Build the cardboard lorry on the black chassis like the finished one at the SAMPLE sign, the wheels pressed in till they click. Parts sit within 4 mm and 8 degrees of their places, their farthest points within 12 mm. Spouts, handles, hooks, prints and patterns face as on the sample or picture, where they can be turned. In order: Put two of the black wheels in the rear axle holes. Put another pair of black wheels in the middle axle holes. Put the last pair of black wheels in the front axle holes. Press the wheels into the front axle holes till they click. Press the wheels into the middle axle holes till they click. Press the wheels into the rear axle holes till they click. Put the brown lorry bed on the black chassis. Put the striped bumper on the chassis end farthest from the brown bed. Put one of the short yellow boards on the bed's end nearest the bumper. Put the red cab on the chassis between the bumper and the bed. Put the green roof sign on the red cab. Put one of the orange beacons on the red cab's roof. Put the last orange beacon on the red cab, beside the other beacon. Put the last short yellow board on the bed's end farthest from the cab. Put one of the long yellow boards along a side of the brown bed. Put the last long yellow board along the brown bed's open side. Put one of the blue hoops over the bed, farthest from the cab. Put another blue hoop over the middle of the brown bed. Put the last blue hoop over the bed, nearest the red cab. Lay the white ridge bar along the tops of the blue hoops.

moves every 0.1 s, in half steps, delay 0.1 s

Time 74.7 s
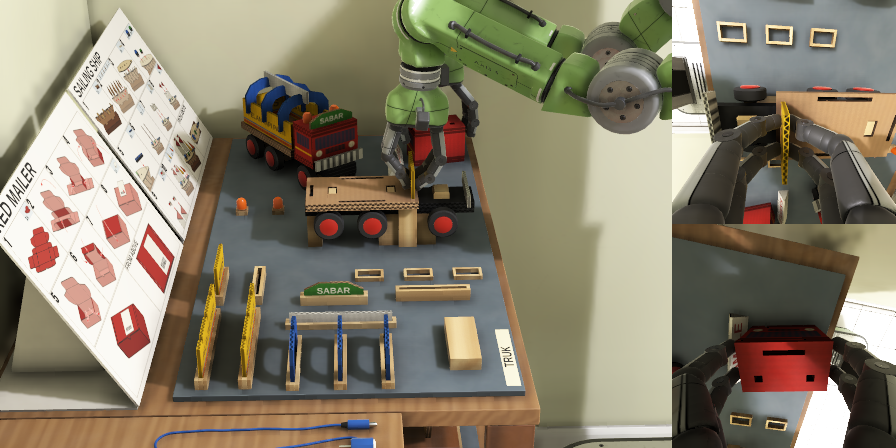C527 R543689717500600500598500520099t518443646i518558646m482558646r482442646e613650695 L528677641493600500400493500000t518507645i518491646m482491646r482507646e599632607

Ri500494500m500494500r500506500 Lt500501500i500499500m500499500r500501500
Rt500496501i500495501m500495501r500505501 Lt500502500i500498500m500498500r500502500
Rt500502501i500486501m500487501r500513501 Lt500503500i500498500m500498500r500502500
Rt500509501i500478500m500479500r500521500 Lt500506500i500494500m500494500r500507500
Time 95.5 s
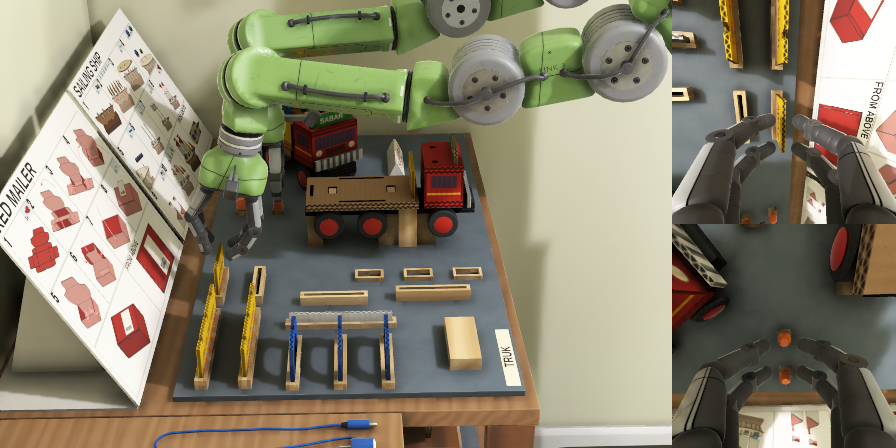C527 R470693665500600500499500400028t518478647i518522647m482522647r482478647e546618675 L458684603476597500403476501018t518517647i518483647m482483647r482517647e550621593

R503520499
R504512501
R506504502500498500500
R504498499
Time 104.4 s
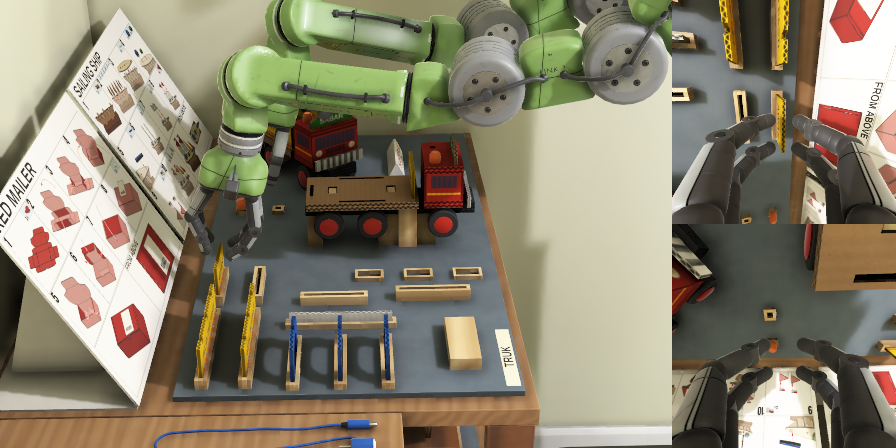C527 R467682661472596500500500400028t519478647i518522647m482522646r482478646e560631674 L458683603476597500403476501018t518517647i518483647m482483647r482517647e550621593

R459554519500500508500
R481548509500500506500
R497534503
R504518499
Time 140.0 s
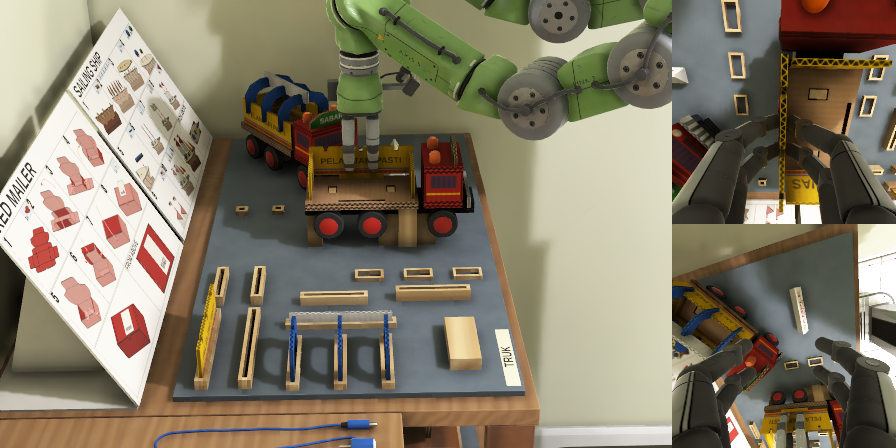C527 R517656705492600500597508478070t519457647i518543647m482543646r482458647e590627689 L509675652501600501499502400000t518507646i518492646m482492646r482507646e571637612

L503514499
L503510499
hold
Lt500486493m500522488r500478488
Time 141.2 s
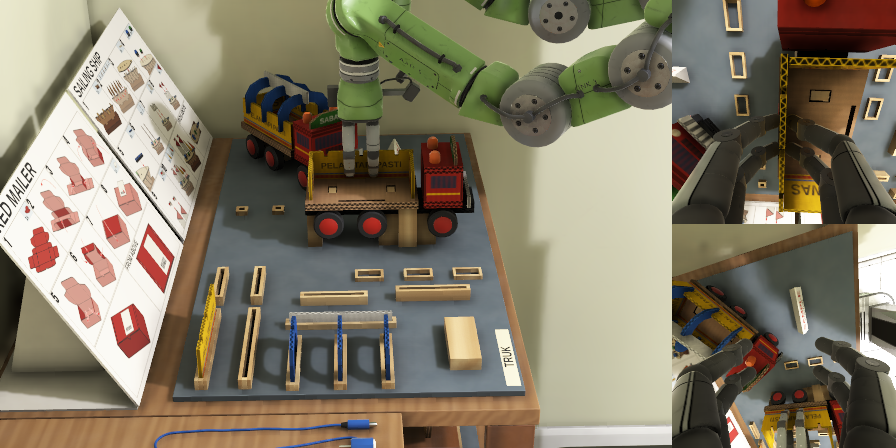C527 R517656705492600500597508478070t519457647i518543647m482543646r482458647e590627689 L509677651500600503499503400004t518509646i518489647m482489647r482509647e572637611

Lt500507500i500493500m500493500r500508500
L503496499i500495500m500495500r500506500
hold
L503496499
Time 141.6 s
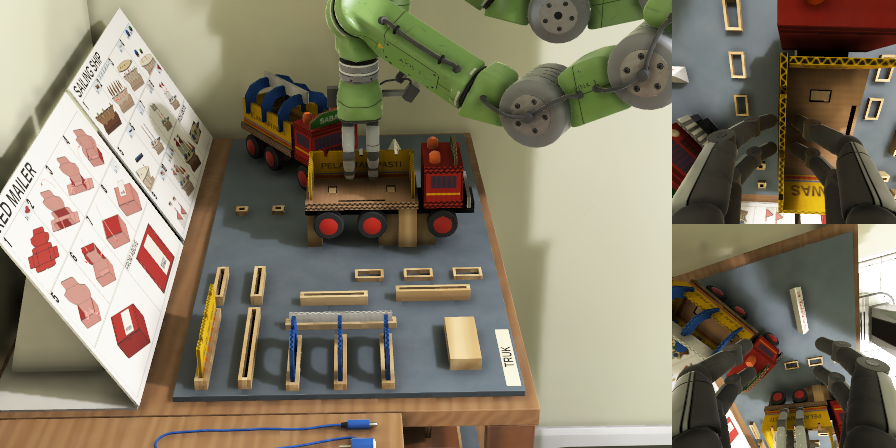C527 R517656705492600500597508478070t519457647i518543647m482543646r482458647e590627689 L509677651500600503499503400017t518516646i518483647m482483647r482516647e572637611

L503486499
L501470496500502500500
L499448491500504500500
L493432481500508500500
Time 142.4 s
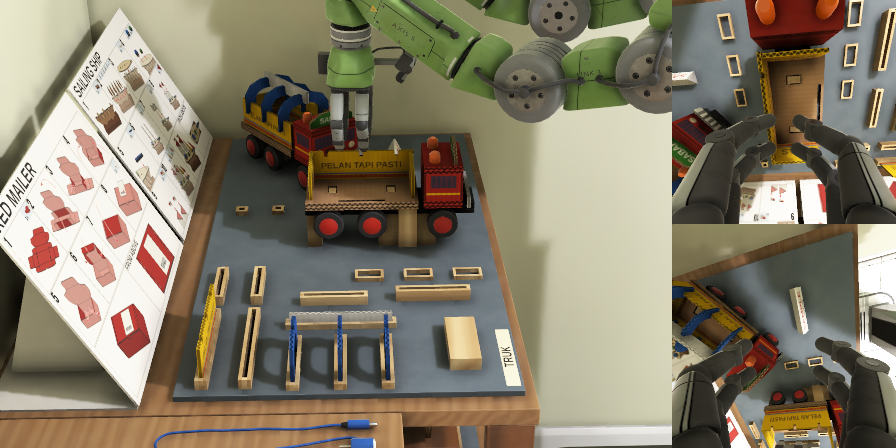C527 R517656705492600500597508478070t519457647i518543647m482543646r482458647e590627689 L505662645499600502486502401018t518517646i518483647m482483647r482517647e569627609

L462512427494536505500
L462516427494536506500
L462518427494536506500
L462516427496536507500
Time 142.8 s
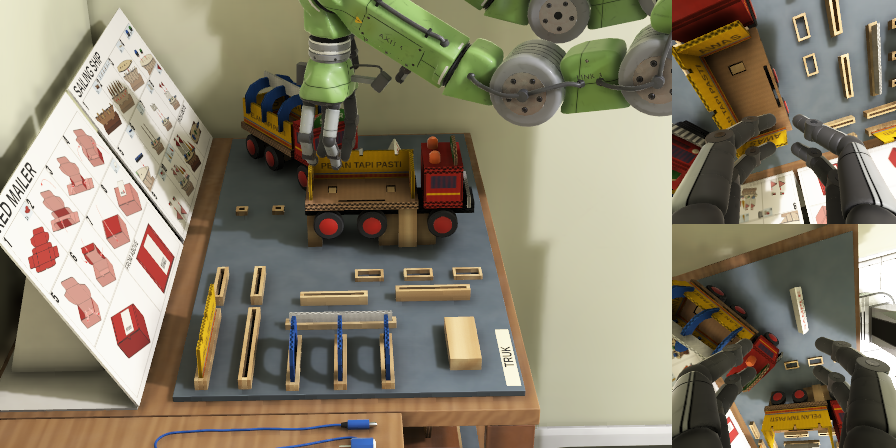C527 R517656705492600500597508478070t519457647i518543647m482543646r482458647e590627689 L496663629496600498461497408018t518517646i518483647m482483647r482517647e566627604

L462516427496536507500
L462516427494536506500
L462516427494536505500
L462516427494534505500
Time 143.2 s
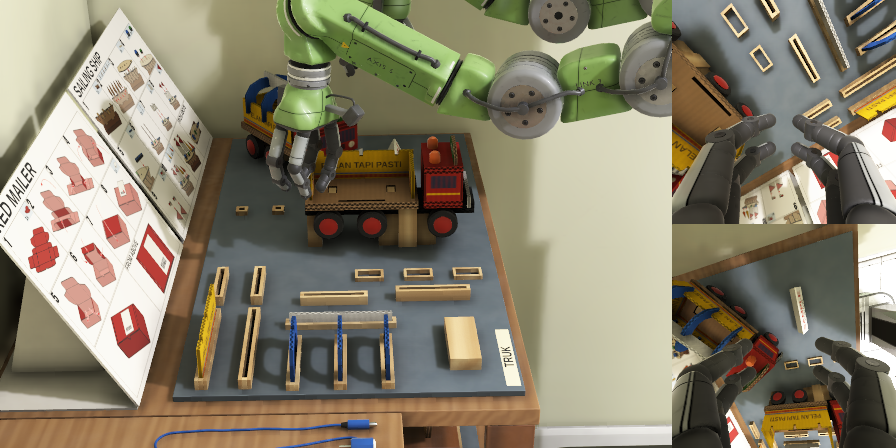C527 R517656705492600500597508478070t519457647i518543647m482543646r482458647e590627689 L485668612491599497435491424018t518517646i518483647m482483647r482517647e563629596

L462516427496534507500
L463516430496536507500
L464516428494536506500
L462516427494536506500
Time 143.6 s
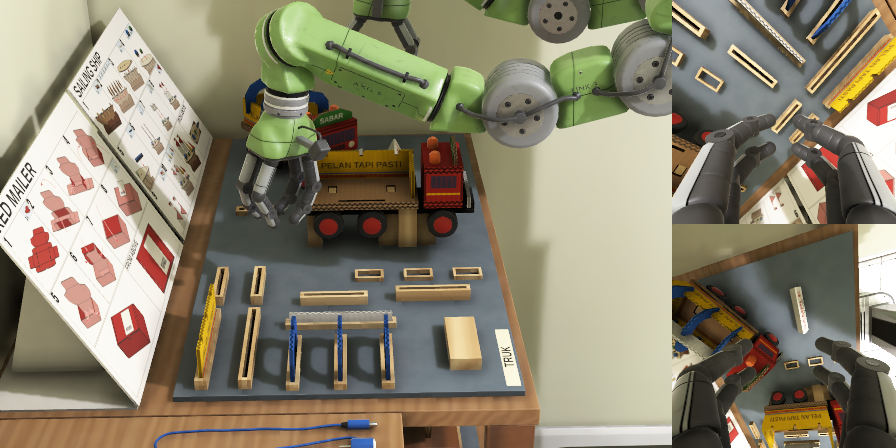C527 R517656705492600500597508478070t519457647i518543647m482543646r482458647e590627689 L476671596486599497418487445018t518517646i518483647m482483647r482517647e559629590

L461516429496534507500
L462516427496534507500
L462516427496536507500
L461516429494536506500
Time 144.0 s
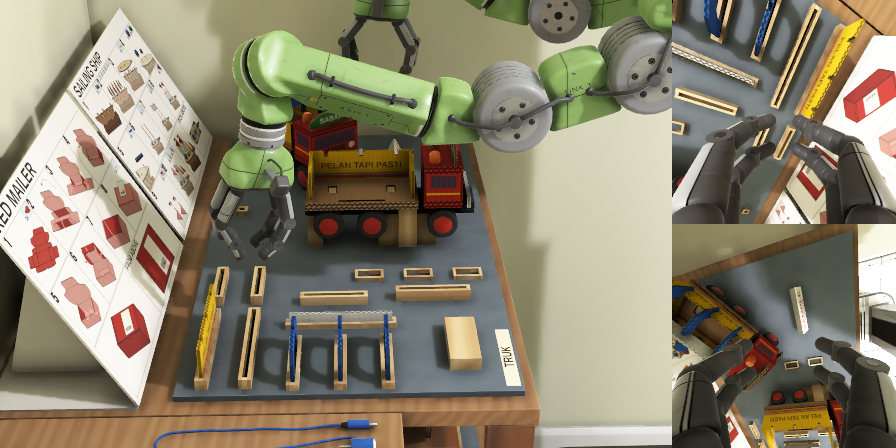C527 R517656705492600500597508478070t519457647i518543647m482543646r482458647e590627689 L467675581481598498407482469018t518517646i518483647m482483647r482517647e555627583

L463516430494536506500
L464520432496534507500
L473534446496526505500
L482546463496518505500
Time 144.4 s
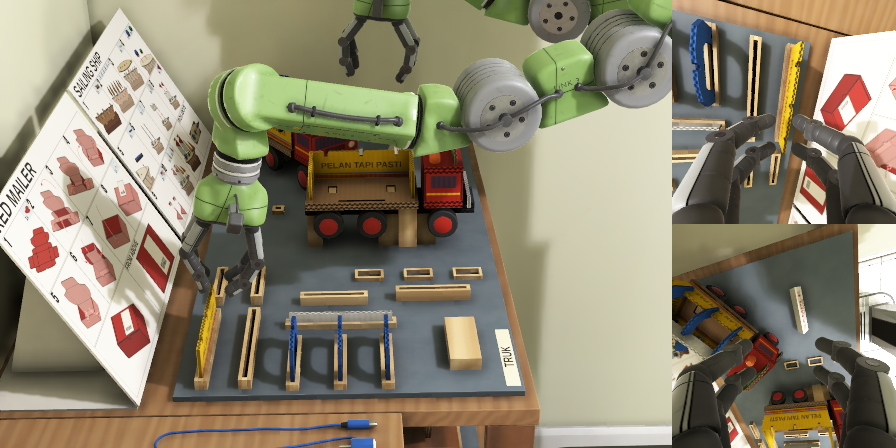C527 R517656704491600500597508478070t519457647i518543647m482543646r482458647e590627689 L460679568478597499403478492018t518517646i518483647m482483647r482517647e550623577

L493552483
L499550496499502502500
L504544501
L504530501
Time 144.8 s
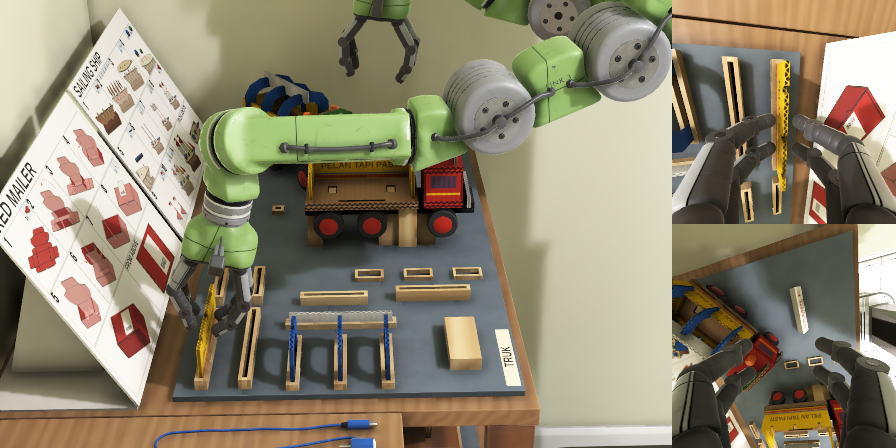C527 R517656704492600500597508478070t519457647i518543647m482543646r482458647e590627689 L457691562476597500403476501018t518517646i518483647m482483647r482517647e548623574

L504518501
hold
Le496470499
hold
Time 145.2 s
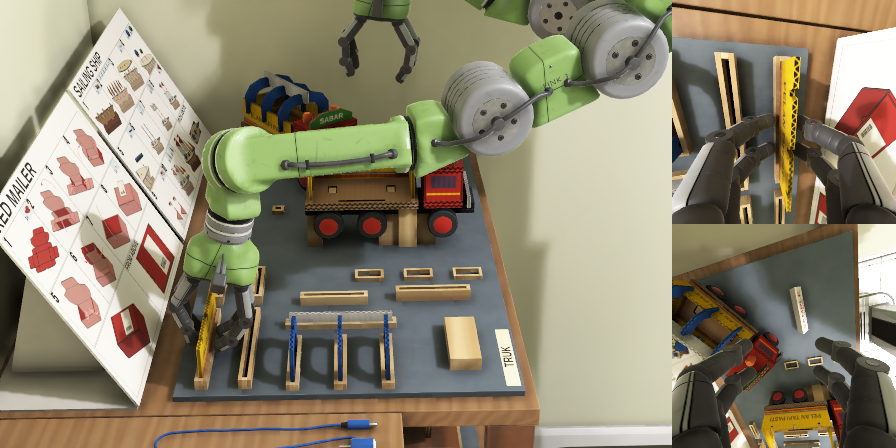C527 R517656704492600500597508478070t519457647i518543647m482543646r482458647e590627689 L457695562476597500403476500018t518517646i518483647m482483647r482517647e548623574

hold
L503496503
L505496504t500498500i500503500m500503500r500497500
Lt500495500i500505500m500505500r500495500
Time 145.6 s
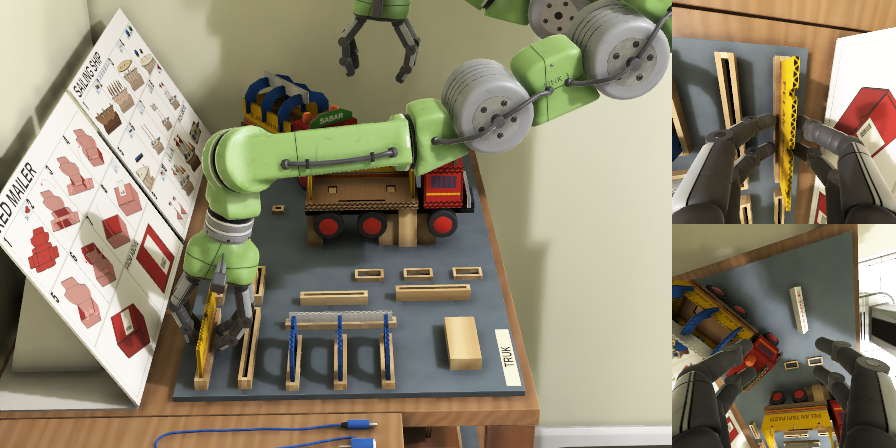C527 R517656704492600500597508478070t519457647i518543647m482543646r482458647e590627689 L457695563476597500403476500018t518517646i518483647m482483647r482517647e548623574

Li500505500r500495500
Lt500495500i500505500m500505500r500495500
Lt500495500i500505500m500505500r500495500
Lt500495500i500505500m500505500r500495500
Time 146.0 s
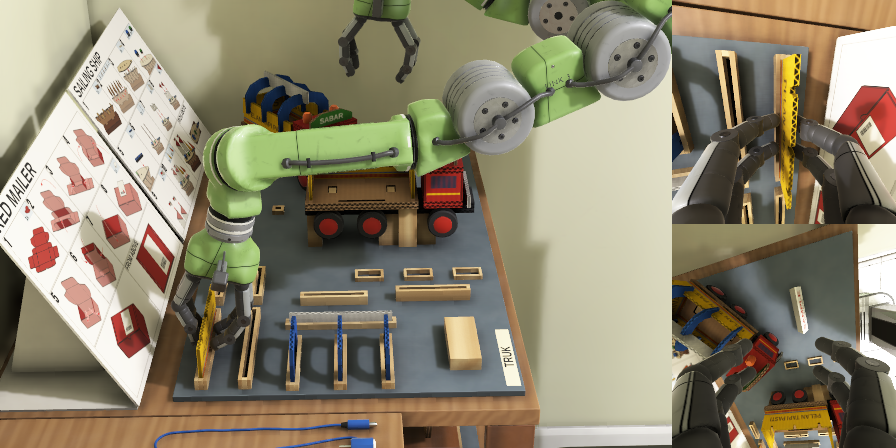C527 R517656704492600500597508478070t519457647i518543647m482543646r482458647e590627689 L457695563476597500403476500006t518511646i518489647m482489647r482511647e548623574

Lt500495500i500506500m500505500r500495500
Lt500497499i500505498m500505498r500496498
Lt500492495i500514493m500513493r500487493
Lt500486492i500522487m500521488r500479488
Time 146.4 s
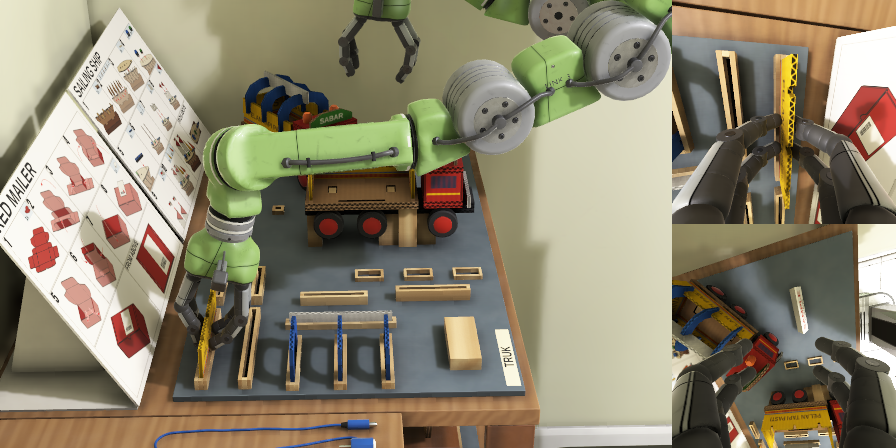C527 R517656704492600500597508478070t519457647i518543647m482543646r482458647e590627689 L457695563476597500403476500002t518509647i518491648m482491647r482509647e548623574

Lt500485492i500523487m500522488r500478488
hold
hold
L502482501
L503466503500498500500
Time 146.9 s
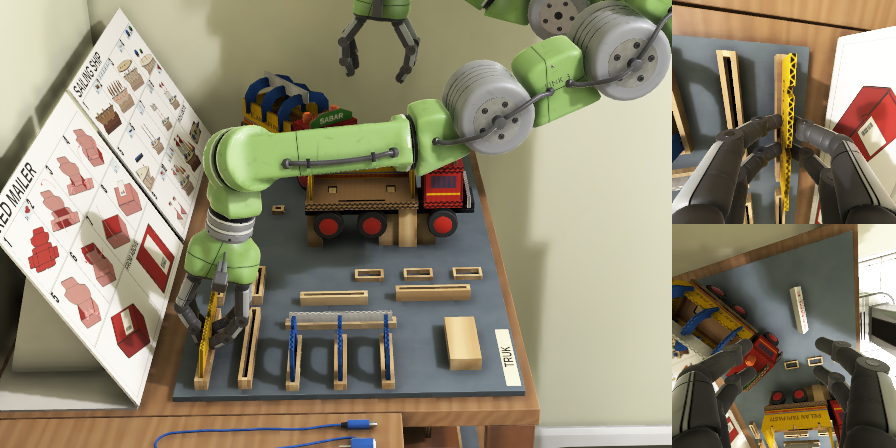C527 R517656704492600500597508478070t519457647i518543647m482543646r482458647e590627689 L457695563476597500403476500000t518508646i518492646m482492646r482508646e548623574

L508450509500494500500
L515442519503488499500
L529452534506478495500
L540468548506468494500
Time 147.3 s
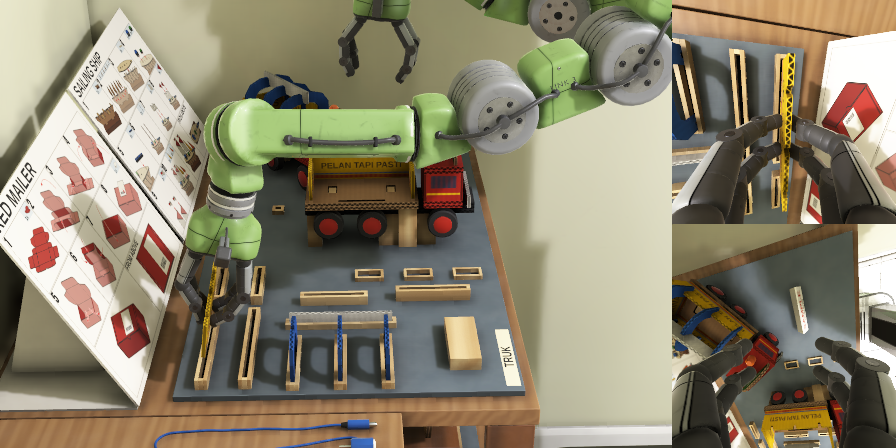C527 R517656704492600500597508478070t519457647i518543647m482543646r482458647e590626689 L459684566477597500403477493000t518508646i518492646m482492646r482508646e551624577

L543478555506464494500
L545482558507462492500
L545484558507462492500
L545486558507462492500
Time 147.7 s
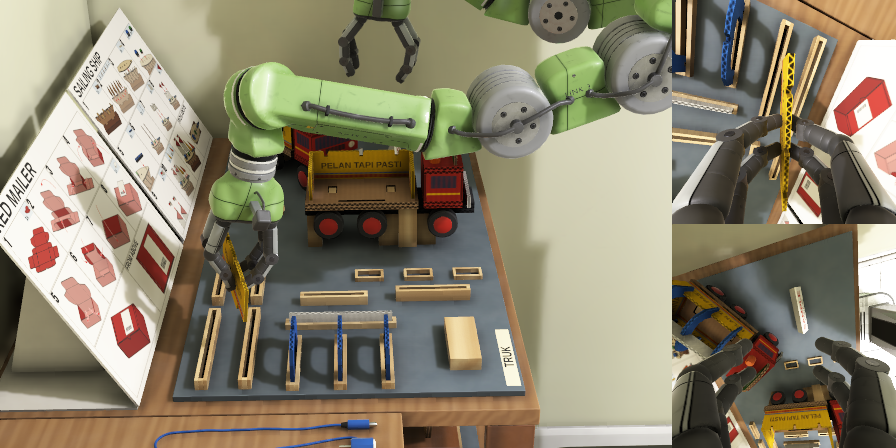C527 R517656705492600500597508478070t519457647i518543647m482543646r482458647e590626689 L468680577481598498407482467000t518508646i518492646m482492646r482507646e557628583

L545486556507462492500
L543484555507464492500
L545484556509464492500
L545484556509462492500
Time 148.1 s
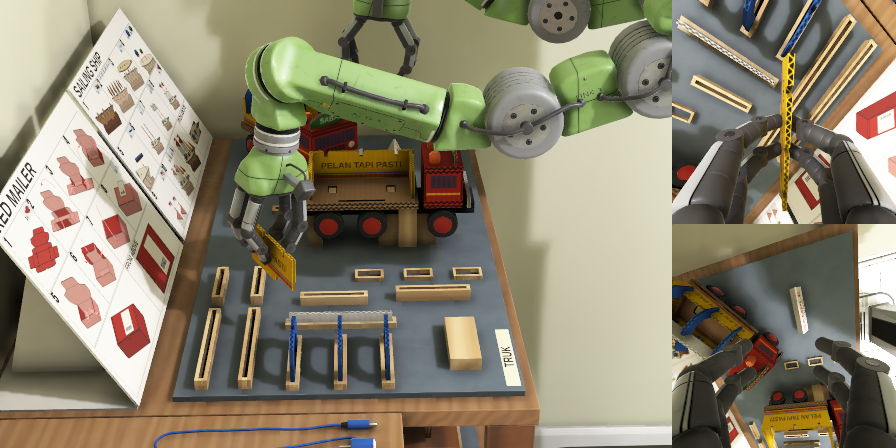C527 R517656705492600500597508478070t519457647i518543647m482543646r482458647e590626689 L476677588486599498417487445000t518508646i518492646m482492646r482507646e561630586

L545486556507462492500
L543484555507464492500
L543484555507464492500
L543484555507462492500
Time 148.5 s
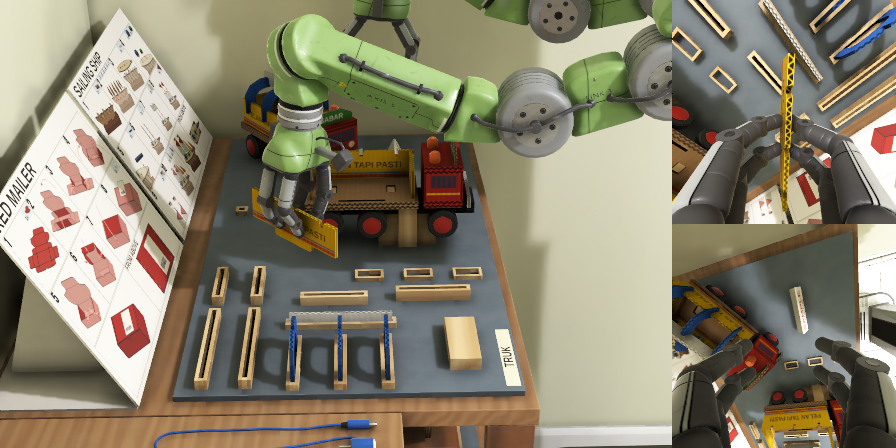C527 R517656705492600500597508478070t519457647i518543647m482543646r482458647e590627689 L487673601492600501438496422000t518508646i518492646m482492646r482507646e566632592

L544484554507462492500
L546484554509464492500
L544484554509464492500
L544484554507464492500
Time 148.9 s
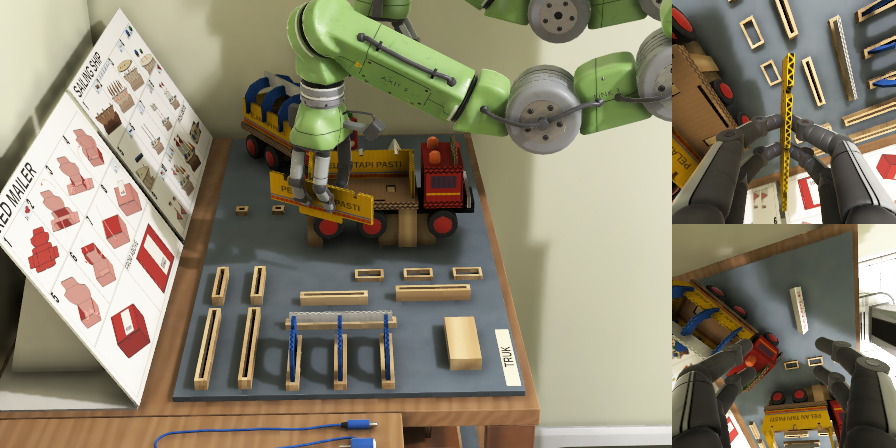C527 R517656705492600500597508478070t519457647i518543647m482543646r482458647e590627689 L496670613496600505462503408000t518508646i518492646m482492646r482507646e571633595

L544484554507464492500
L542488553507464492500
L538502547506468494500
L532516537506474495500
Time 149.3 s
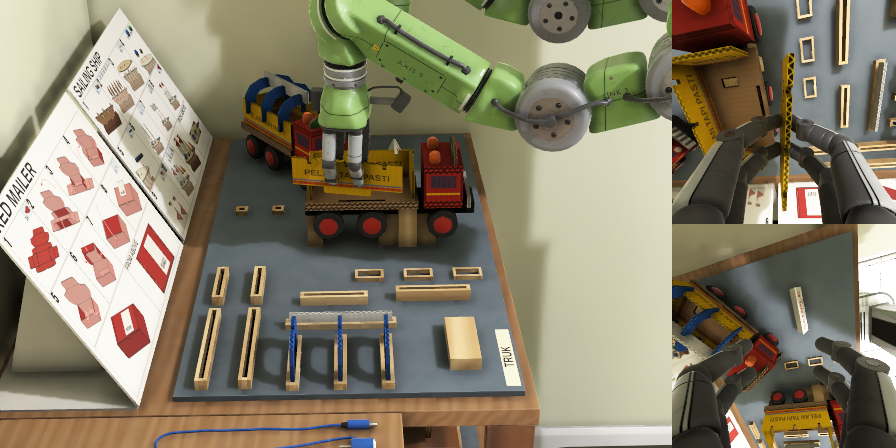C527 R517656705492600500597508478070t519457647i518543647m482543646r482458647e590627689 L504667624499600508486508401000t518508646i518492646m482492646r482507646e574633598

L521526521505484497500
L510528507
L504518501
L502506501501500498500
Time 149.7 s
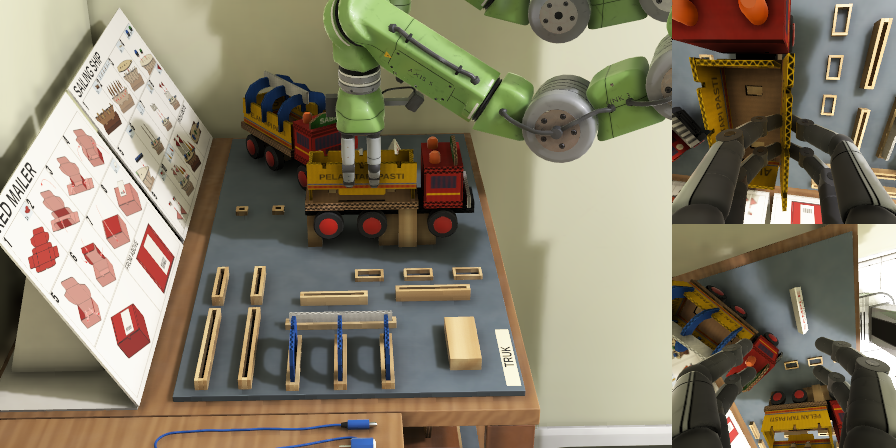C527 R517656705492600500597508478070t519457647i518543647m482543646r482458647e590627689 L509673629500599511499511401000t518508646i518492646m482492646r482507646e577639599

hold
hold
hold
hold
L501500496
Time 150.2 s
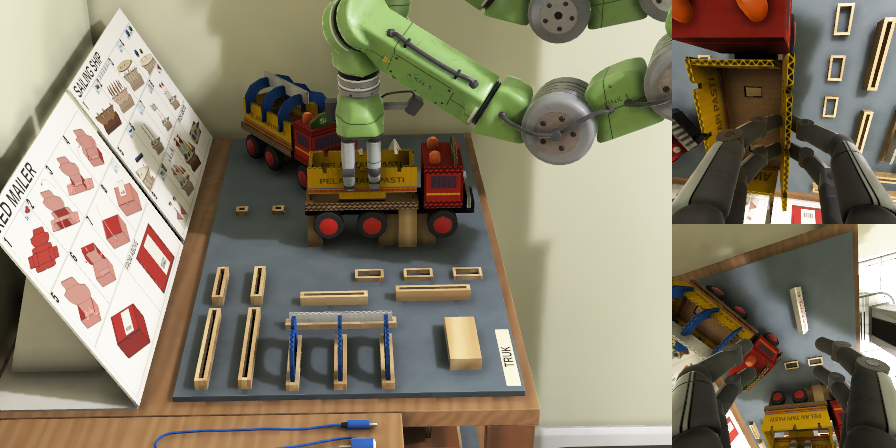C527 R517656705492600500597508478070t519457647i518543647m482543646r482458647e590627689 L509673630501599511499511401000t518508646i518492646m482492646r482507646e576638599

hold
hold
hold
L502500501
L501504503502500501500
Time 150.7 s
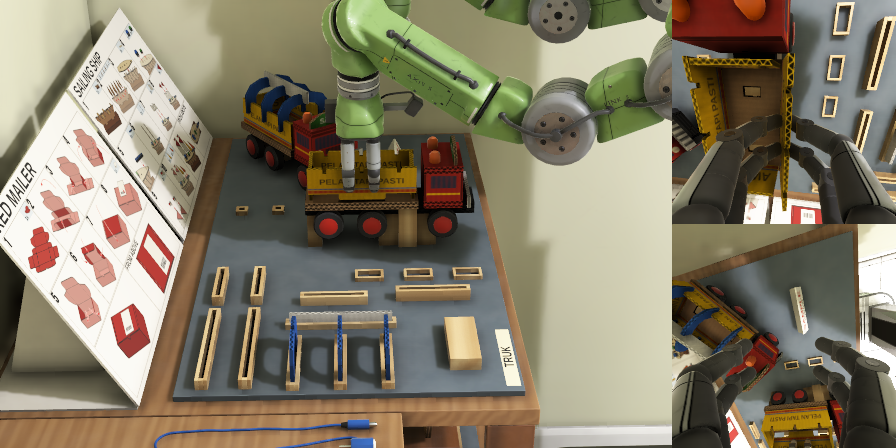C527 R517656705492600500597508478070t519457647i518543647m482543646r482458647e590627689 L509673629501599511499511401000t518508646i518492646m482492646r482507646e576639599

L501504503
L502504501e499496497
L501502496
hold
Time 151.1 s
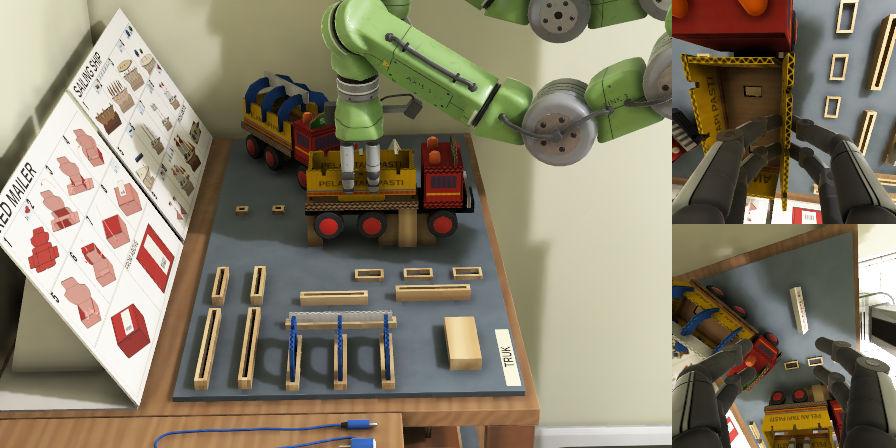C527 R517656705492600500597508478070t519457647i518543647m482543646r482458647e590626689 L508674630501599512499512401000t518508646i518492646m482492646r482507646e576638598

L502500494
L502500494
L503500499492498500500
L503500503481498500500
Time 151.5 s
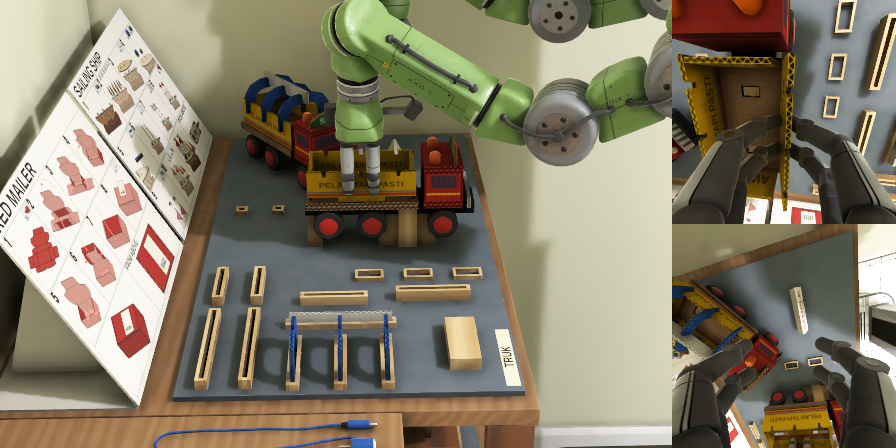C527 R517656705492600500597508478070t519457647i518543647m482543646r482458647e590626689 L508674629501599511499511401000t518508646i518492646m482492646r482507646e576639598

L503502509477500501500
L503504511477502499500
L503502505485500500500
L502500501
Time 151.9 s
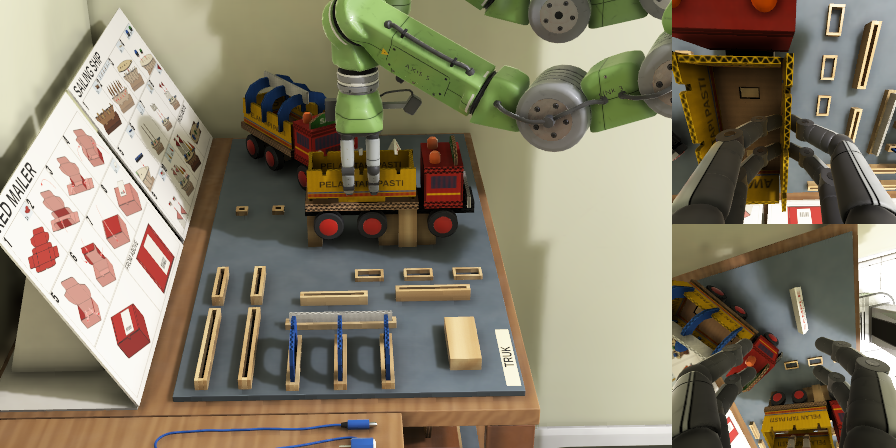C527 R517656705492600500597508478070t519457647i518543647m482543646r482458647e590626689 L509675631501600495499495400000t518507646i518492646m482492646r482507646e575635603

hold
hold
L503504499
L502510501497498501500
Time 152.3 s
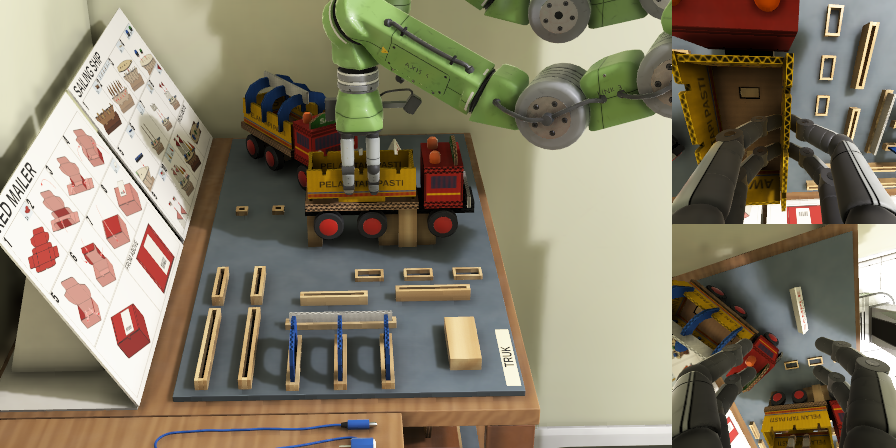C527 R517656705492600500597508478070t519457647i518543647m482543646r482458647e590626689 L509675631501600495500495400000t518507646i518492646m482492646r482507646e575635603

L503514499
L503514499498500499500
L503512499t500485492r500480490
hold
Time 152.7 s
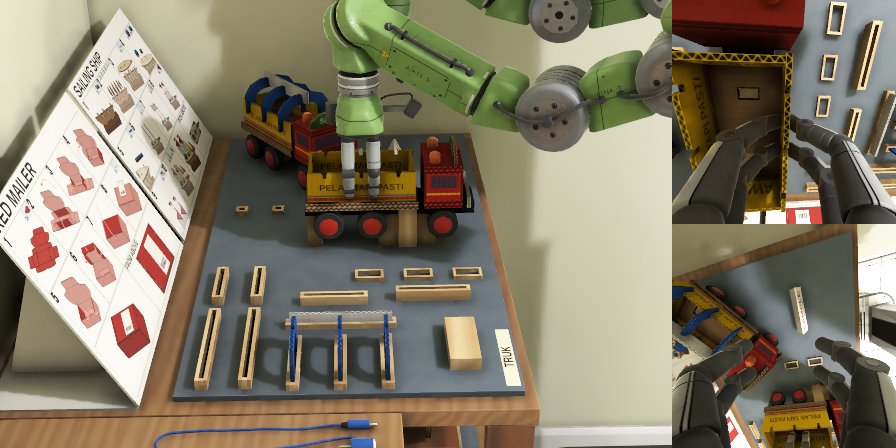C527 R517656705491600500597508478070t519457647i518543647m482543646r482458647e590626689 L509677631501600493500493400000t518507646i518492646m482492646r482507646e575636604

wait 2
L503510499
hold
L503512497
hold
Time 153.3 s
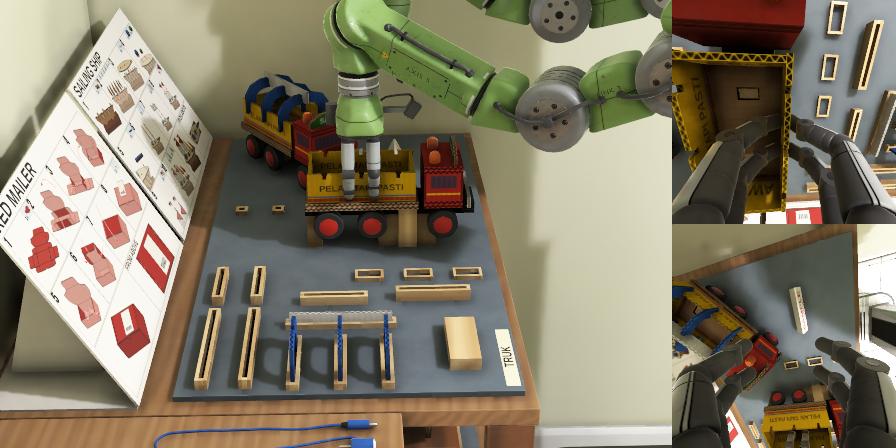C527 R517656705491600500597508478070t519457647i518543647m482543646r482458647e590626689 L508677631500600493500493400000t518507646i518492646m482492646r482507646e575636604

hold
L503512499
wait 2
L503510499t500488494i500517491m500516492r500484492
L503508499t500495498i500507497m500507497r500493497
L503506499t500501500i500499500m500499500r500501500
L503504497t500501500
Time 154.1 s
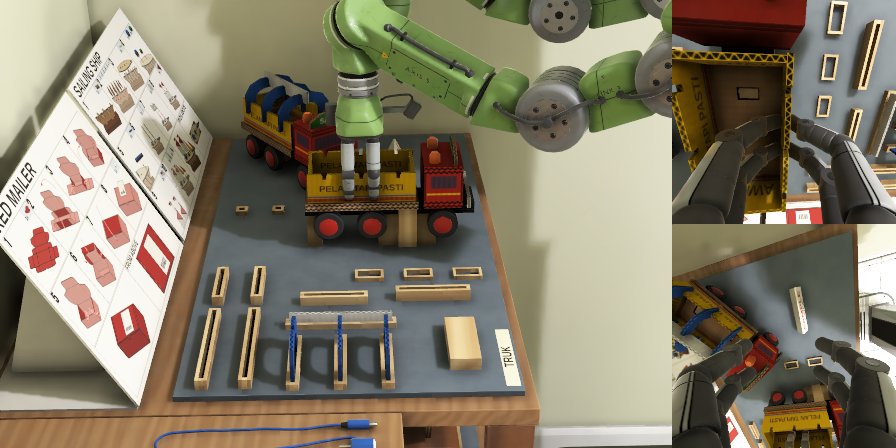C527 R517656705492600500597508478070t519457647i518543647m482543646r482458647e590626689 L508677631501600493500493400000t519508646i518492646m482492646r482508646e575636604

Lt500502500i500499500m500498500r500501500
Lt500502500i500498500m500498500r500502500
Lt500505500i500494500m500495500r500505500
Lt500505500i500492500m500494500r500507500
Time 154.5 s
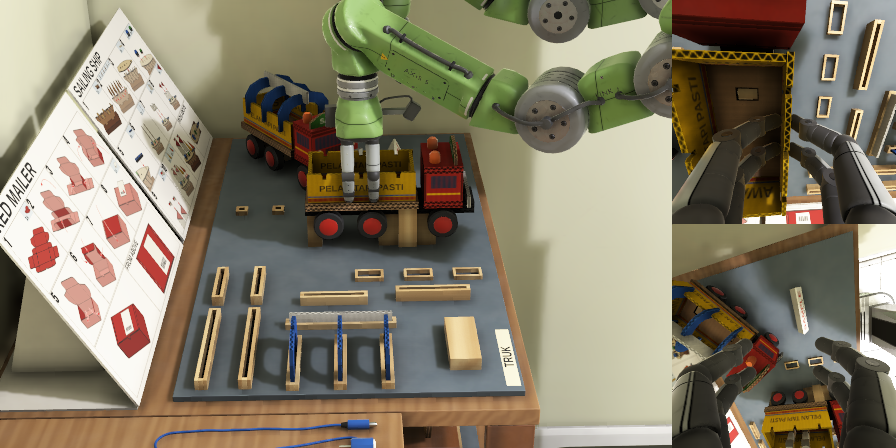C527 R517656705492600500597508478070t519457647i518543647m482543646r482458647e590626689 L508678631501600493500493400007t519512646i518489646m482488646r482511646e575636604

L503498499t500505500i500494500
Lt500503501r500503501
L500490500
L501478498
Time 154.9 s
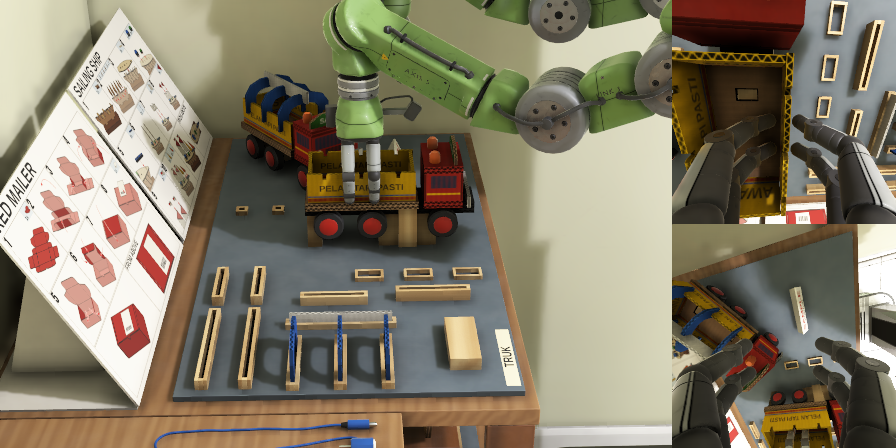C527 R517656705492600500597508478070t519457647i518543647m482543646r482458647e590626689 L509678631501600493500493400018t519517646i518483646m482484646r482516646e575636604

L502458494500502500500
L500436485500508500500m500499501
L494434471502516501500
L491448455503524499500r500501500
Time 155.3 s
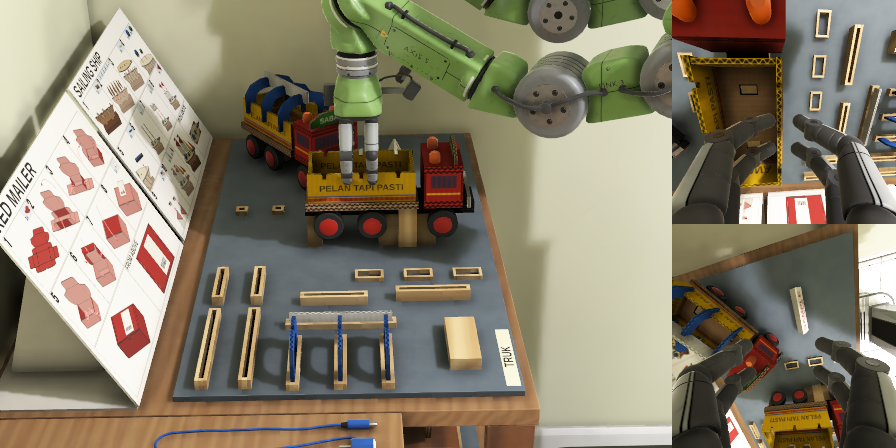C527 R517656705492600500597508478070t519457647i518543647m482543646r482458647e590626689 L508666628500600494494494400018t519517647i518483646m482483647r482516647e575629603

L486470443501532498500
L484490438501536498500
L482506436501536498500
L484514436501536498500
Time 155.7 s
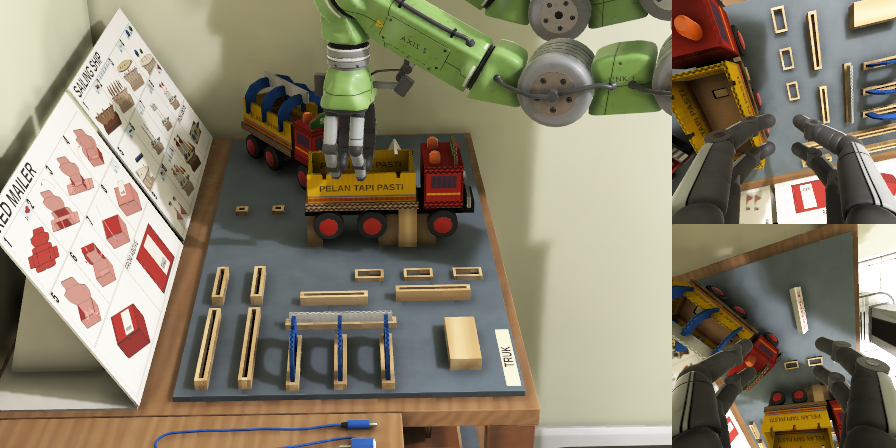C527 R517656705492600500597508478070t519457647i518543647m482543646r482458647e590626689 L504662617500600495472495404019t519517647i518483646m482482647r482517647e574625599

L484514438500536500500
L484514438502536501500
L486516439502536501500
L486516437500536500500
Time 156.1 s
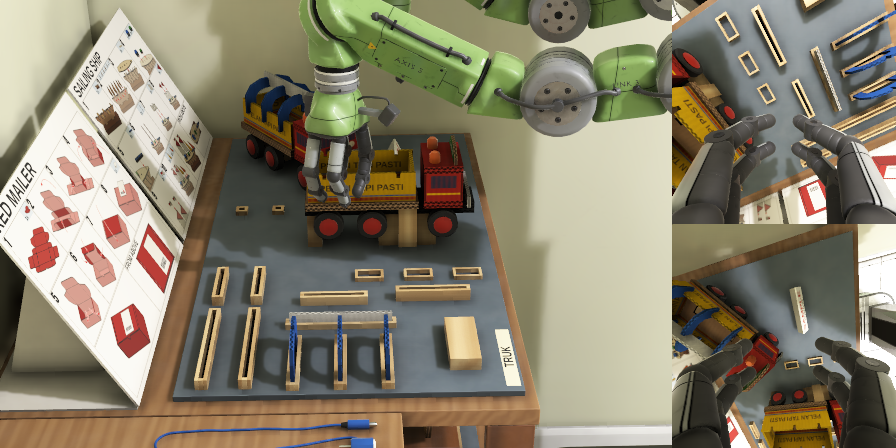C527 R517656705492600500597508478070t519457647i518543647m482543646r482458647e590626689 L500666604500600496447496415019t519517647i518483646m482482647r482517647e573626593

L484516436500536500500
L482516438500536500500
L484516438500536500500
L486516439502536501500
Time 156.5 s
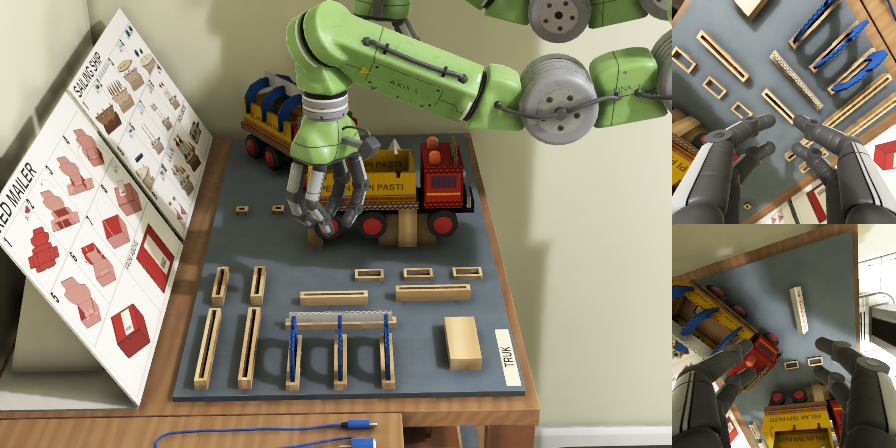C527 R517656705492600500597508478070t519457647i518543647m482543646r482458647e590626689 L496670589499600497424497435018t519517647i518483646m482482647r482517647e571626587

L484514438502536501500
L486514437501536498500
L486514439500536500500
L484516438500536500500
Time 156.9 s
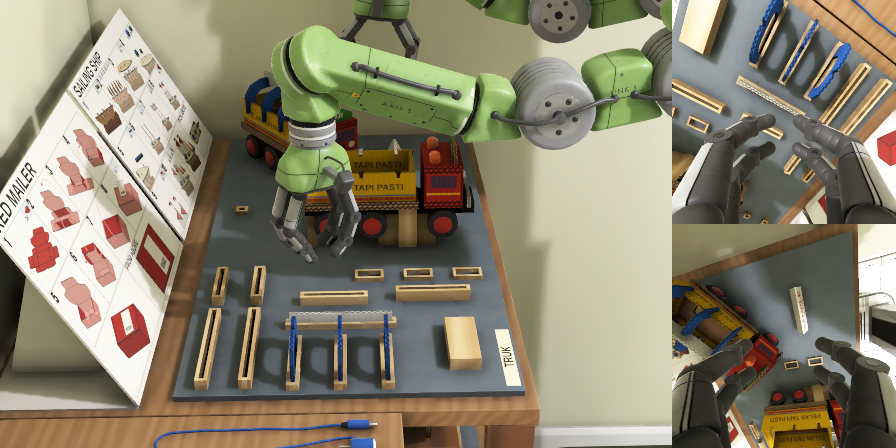C527 R517656705491600500597508478070t519457647i518543647m482543646r482458647e590626689 L492674575499600498409499458018t519517647i518483646m482482647r482517647e568625581

L484516438500536500500
L484516438502536501500
L484518438502536501500
L486520439500534500500
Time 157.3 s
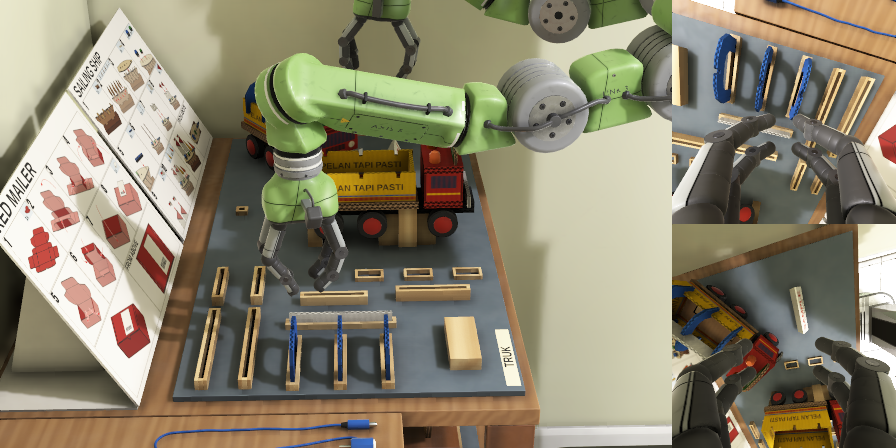C527 R517656704492600500597508478070t519457647i518543647m482543646r482458647e590626689 L488678562500600500401500484018t519517647i518483646m482482647r482517647e563623575

L489532448500528500500
L492546466500520500500
L497546482499512502500
L500536494
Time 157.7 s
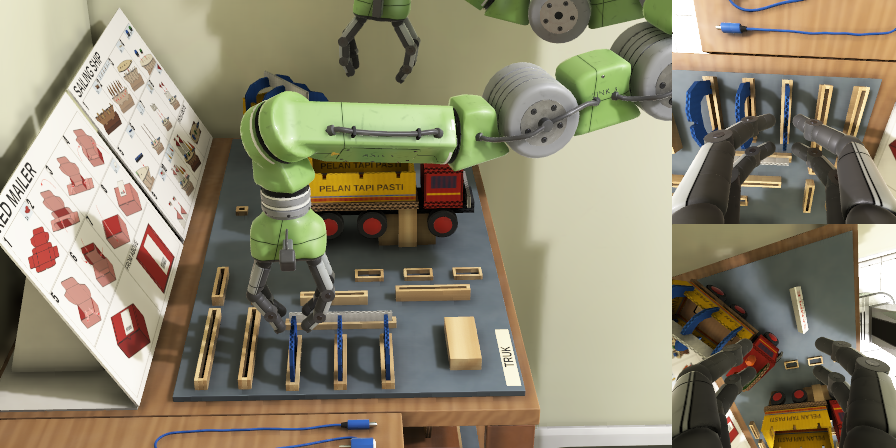C527 R517656704492600500597508478070t519457647i518543647m482543646r482458647e590626689 L485686554501600500400501501018t519517647i518483646m482482647r482517647e560624572

L502522501
L504508501
hold
hold
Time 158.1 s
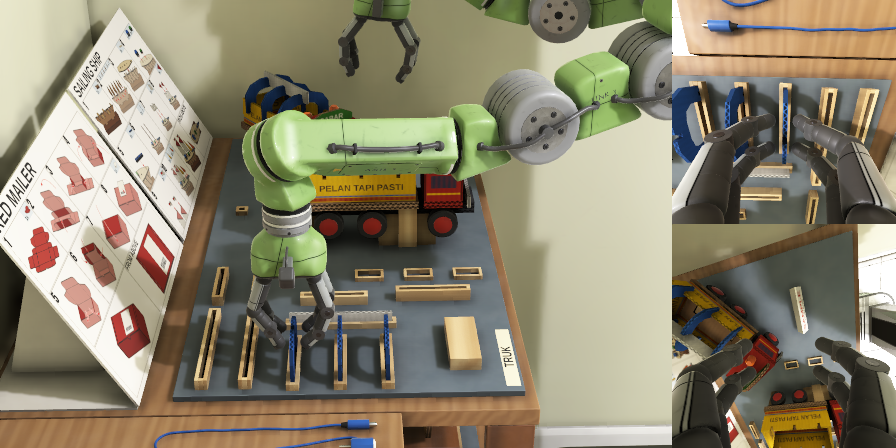C527 R517656704492600500597508478070t519457647i518543647m482543646r482458647e590626689 L485690554500600500400500501018t519517647i518483646m482482647r482517647e561626572

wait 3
L501498503
hold
hold
Lt500499500m500501500r500499500
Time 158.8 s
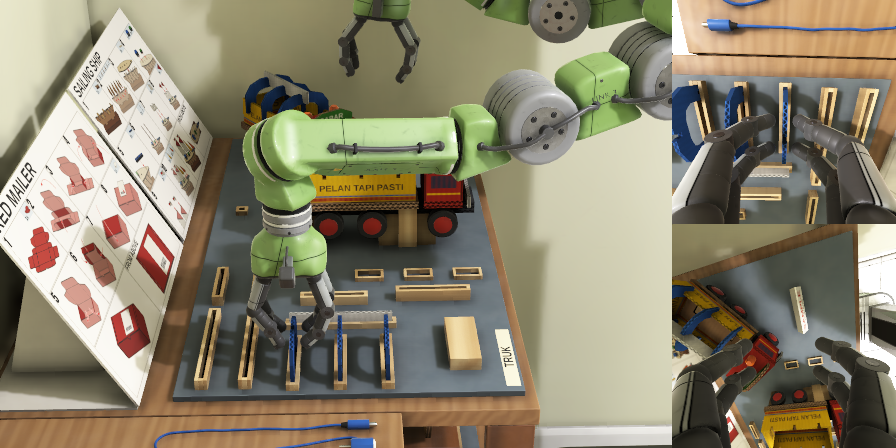C527 R517656704492600500597508478070t519457647i518543647m482543646r482458647e590626689 L485690554500600500400500501018t519517647i518483646m482482647r482517647e561626572

Lt500494500i500504501m500506500r500494500
hold
Lt500494500i500505500m500506500r500494500
Lt500494500i500506500m500506500r500494500
Lt500494500i500506500m500506500r500494500
